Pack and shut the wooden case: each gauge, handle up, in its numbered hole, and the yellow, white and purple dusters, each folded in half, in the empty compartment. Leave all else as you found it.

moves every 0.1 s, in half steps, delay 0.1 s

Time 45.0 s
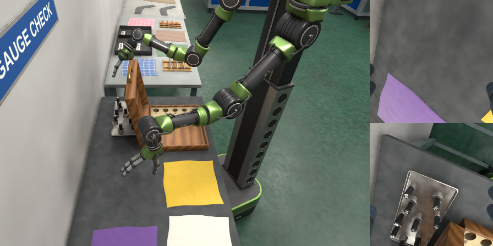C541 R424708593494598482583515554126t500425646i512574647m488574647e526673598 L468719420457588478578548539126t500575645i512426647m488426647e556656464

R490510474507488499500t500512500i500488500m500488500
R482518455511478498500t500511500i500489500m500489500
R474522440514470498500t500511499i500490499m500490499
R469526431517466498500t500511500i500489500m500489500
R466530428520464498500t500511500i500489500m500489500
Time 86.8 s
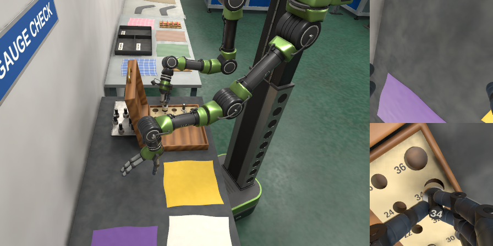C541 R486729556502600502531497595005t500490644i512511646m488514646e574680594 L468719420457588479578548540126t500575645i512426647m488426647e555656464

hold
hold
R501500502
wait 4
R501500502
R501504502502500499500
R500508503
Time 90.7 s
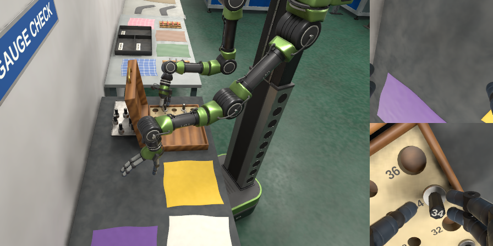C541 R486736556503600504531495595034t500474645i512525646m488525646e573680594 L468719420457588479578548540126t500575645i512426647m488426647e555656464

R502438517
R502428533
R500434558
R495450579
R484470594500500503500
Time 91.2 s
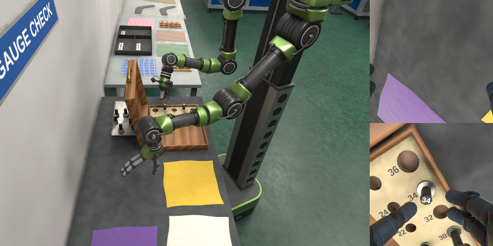C541 R486724563503600504531496595034t500474645i512525646m488525646e574680593 L468719420457588479578548540126t500575645i512426647m488426647e555656464

R471482600500500506500
R460492599501502507500
R450498595502502509500
R437502580502502509500
R424504562504502510500
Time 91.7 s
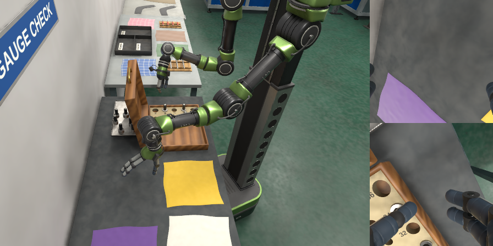C541 R478721583498600503532498595034t500474645i512525646m488525646e568681590 L468719420457588479578548540126t500575645i512426647m488426647e555656464

R410508539504502510500
R401510526502502511500
R396514514503502513500
R396518506502502514500
R398524493502502514500
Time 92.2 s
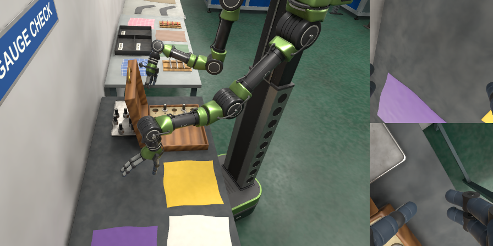C541 R459723590492600505534498594034t500474645i512525646m488525646e555680592 L468719420457588479578548539126t500575645i512426647m488426647e555656464

R402530485502502514500
R402534477502502514500
R404536475502502514500
R405540474500502516500
R412544476500502516500
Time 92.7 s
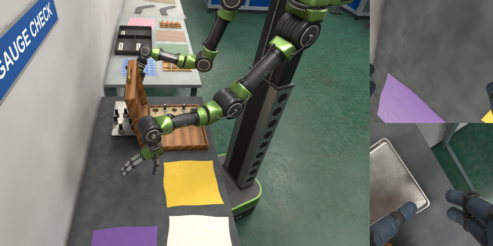C541 R437730587483598506535500594034t500474645i512525646m488525646e539678593 L468719420457588478578548539126t500575645i512426647m488426647e556656464

R430550481501502513500
R454554487
R475552493
R490544495
R499526498
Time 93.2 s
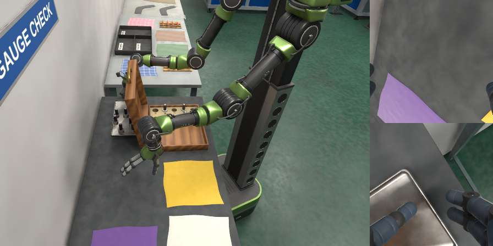C541 R422742584476597507536502593034t500474645i512525646m488525646e527674593 L468719420457588478578548539126t500575645i512426647m488426647e556656464

hold
hold
hold
R503500500
R502500499506502498500
R502500499513502497500
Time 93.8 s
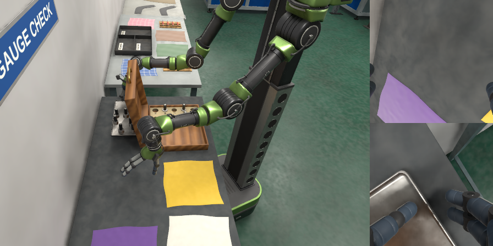C541 R422745584476597507536502593034t500474645i512525646m488525646e527674593 L468719420457588479578548539126t500575645i512426647m488426647e556656464

R500498497516504497500
R502500499514504495500
R502500499513504497500
hold
R504502499
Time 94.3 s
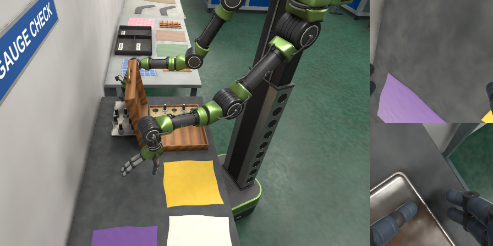C541 R422745583479596517538492592034t500474645i512525646m488525646e526673591 L468719420457588478578548539126t500575645i512426647m488426647e556656464

R503504500
R503506500
R503506500
R503504500
R503504500
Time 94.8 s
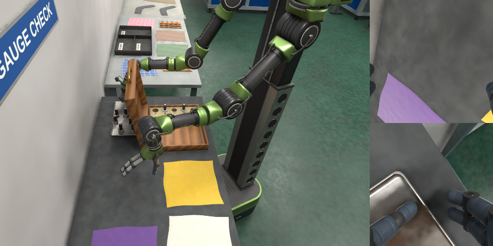C541 R422746583479596518539491592034t500474645i512525646m488525646e525673591 L468719420457588478578548539126t500575645i512426647m488426647e556656464

R503504500
R503506500
R503498500t500499501
Rt500498501
hold
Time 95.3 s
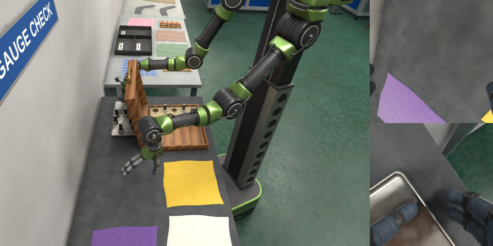C541 R422747583479596518539491592033t500475645i512525646m488525646e525673591 L468719420457588479578548540126t500575645i512426647m488426647e556656464

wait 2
Rt500498501
R503498503
R501498507
R501498513
R499498514
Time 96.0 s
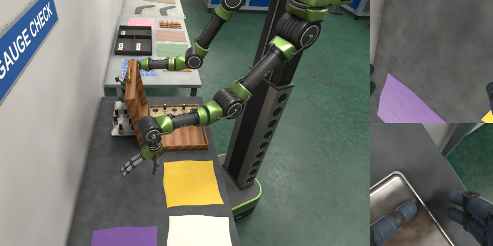C541 R422746584479596518538491592035t500473646i512525646m488525646e525673591 L468719420457588479578548540126t500575645i512426647m488426647e556656464

R500498516
R500498516
R500498516
R500498516t500501499
R499500517t500503499
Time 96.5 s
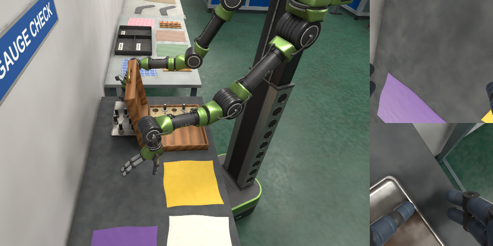C541 R422746587479596518538491592038t500470647i512525646m488525646e525673592 L468719420457588479578548540126t500575645i512426647m488426647e556656464

R497500518t500505498
R497500521t500507498
R496500522t500509498
R499504523502502499500t500510499
R497504524t500512499
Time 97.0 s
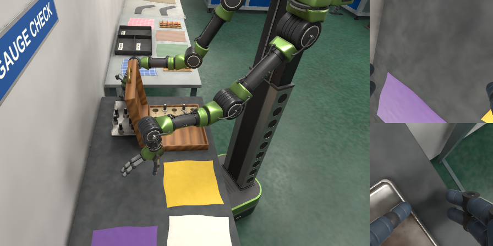C541 R421746589479596517538492592041t500466646i512525646m488525646e524673593 L468719419457588479578548540126t500575645i512426647m488426647e556656464

R498504525t500514498
R500500503500500500500t500516498
R502502499503502500500t500517497
Rt500516497
R503502503503502500500t500514497
